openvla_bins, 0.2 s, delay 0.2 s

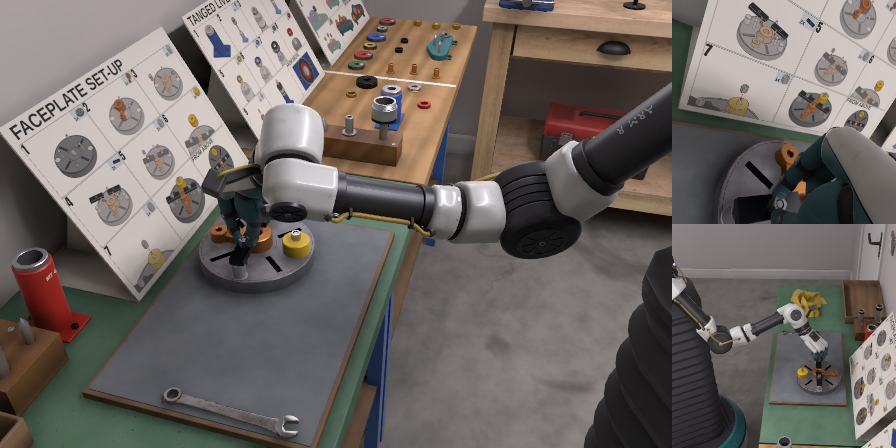R -135 20 906, 0 81 58, -68 -43 60, 0, tips 10 37 123, 17 57 125, 7 45 63, -10 42 56, -22 42 51. Base. Camera 633, 0 -81 -58

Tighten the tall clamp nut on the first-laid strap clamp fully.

128 128 128 130 129 129 0 130 128 128 128 128 128 128 128 128 128 128 128 128 128 128 128 128 128
